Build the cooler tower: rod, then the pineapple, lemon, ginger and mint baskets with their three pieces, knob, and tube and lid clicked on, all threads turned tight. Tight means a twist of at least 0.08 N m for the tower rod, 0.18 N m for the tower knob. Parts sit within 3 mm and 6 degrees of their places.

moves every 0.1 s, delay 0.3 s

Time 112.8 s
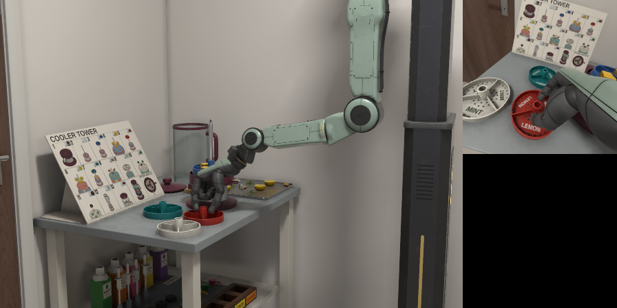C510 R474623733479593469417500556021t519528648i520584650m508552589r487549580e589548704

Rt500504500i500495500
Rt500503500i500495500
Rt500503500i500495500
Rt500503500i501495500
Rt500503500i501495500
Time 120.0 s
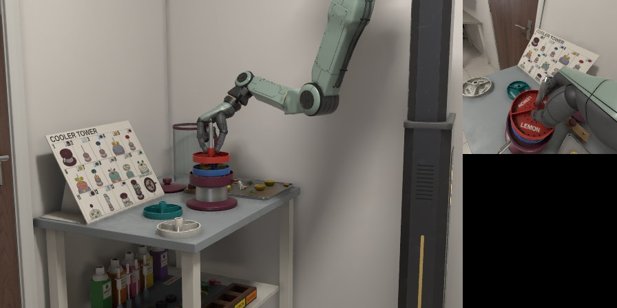C510 R478585780498593463400500504008t520536648i521573650m508554576r486552568e561541737

Ri500501500
Rt500495500i499505500m500500501r500500501
Ri499506500m500500502r500498505
Rm500499509r501497508
Rt500499500m500499506r501497508
R500497505t500501500i500501500m500499509r500499506
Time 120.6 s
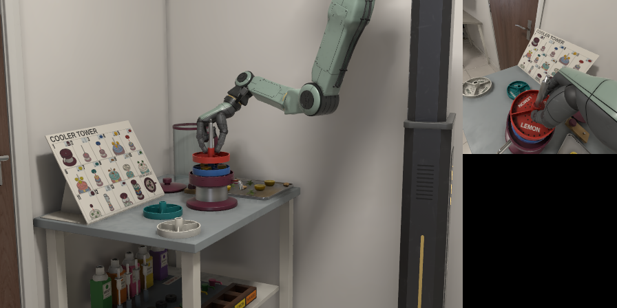C510 R478585780498593463400500504012t519533648i521576650m508554576r486552568e561541737

R501491514m500500506r500500504
R502488523501501500500m500500506
R503492528501502500500r500500502
R505500534503504499500
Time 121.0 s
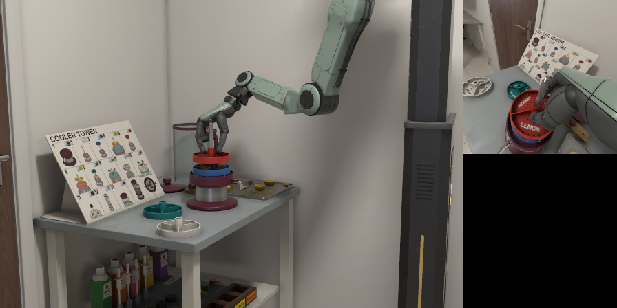C510 R478584781498593463400500504018t519530648i520581650m508552583r487548577e561540738

R508510540505506499500
R511519543507508499500
R513527540508509499500
R514533536509510499500
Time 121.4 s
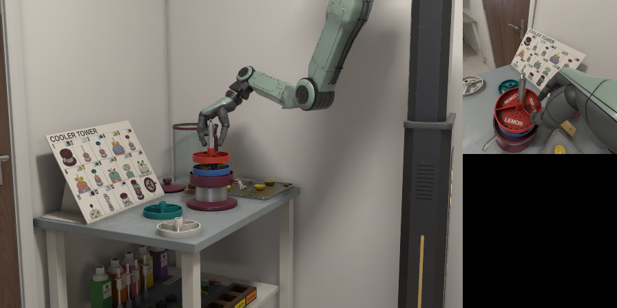C510 R479581794498594465400500507017t519531648i520582650m508552589r486549580e559537745

R514536533510510498500
R514539532509509498500
R513539531508509498500
R511537527507508498500
